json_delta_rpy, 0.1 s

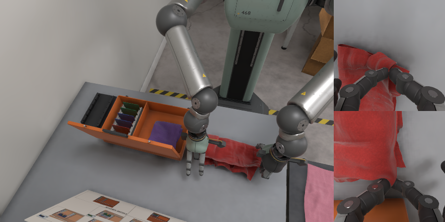R 666 -126 66, 0 7 -100, 100 4 0, 0, tips 0 -7 146, 23 77 145, 0 8 148, -23 89 140. L 665 110 66, -5 -7 -100, 100 0 -5, 0, tips 0 8 145, 23 -78 145, 0 -7 147, -23 -78 145. Base. Camera 1020 -73 896, -51 -23 -83, -29 95 -9

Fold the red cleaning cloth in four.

{"right": {"position": {"x": 4.9, "y": -0.5, "z": -7.1}, "rotation": {"roll": 0.2, "pitch": -0.3, "yaw": 0.1}}, "left": {"position": {"x": 5.0, "y": -0.8, "z": -7.4}, "rotation": {"roll": -0.1, "pitch": -0.4, "yaw": 0.1}}}
